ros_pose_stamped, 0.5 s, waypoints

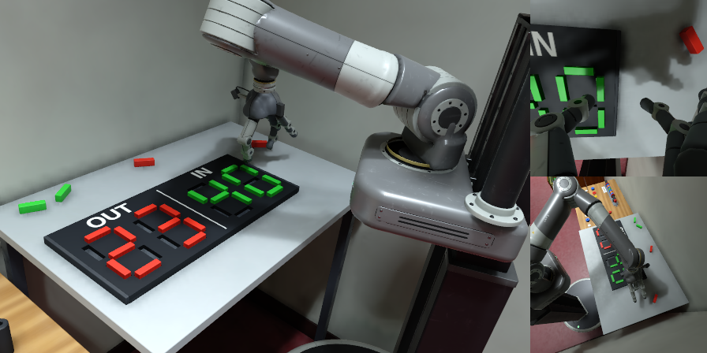R 445 -264 882, -3 -7 -100, -34 -94 7, 76, tips 0 -52 176, 30 124 157, 0 47 178, -30 124 157. Camera 154 883 1439, 20 -86 -48, -95 -28 11
pose: {position: {x: 0.4454, y: -0.2640, z: 0.8820}, orientation: {x: 0.984, y: -0.174, z: -0.007, w: 0.035}}
gripper: {position: 0.0765}
thumb: {thumb_x: 0.0000, thumb_y: -0.0524, thumb_z: 0.1759}
index: {index_x: 0.0303, index_y: 0.1242, index_z: 0.1569}
middle: {middle_x: 0.0000, middle_y: 0.0474, middle_z: 0.1779}
ring: {ring_x: -0.0303, ring_y: 0.1244, ring_z: 0.1573}

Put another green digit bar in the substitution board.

pose: {position: {x: 0.4113, y: -0.2812, z: 0.9746}, orientation: {x: 0.984, y: -0.174, z: -0.010, w: 0.033}}
gripper: {position: 0.0802}
thumb: {thumb_x: 0.0000, thumb_y: -0.0529, thumb_z: 0.1761}
index: {index_x: 0.0303, index_y: 0.1240, index_z: 0.1572}
middle: {middle_x: 0.0000, middle_y: 0.0506, middle_z: 0.1778}
ring: {ring_x: -0.0303, ring_y: 0.1237, ring_z: 0.1578}
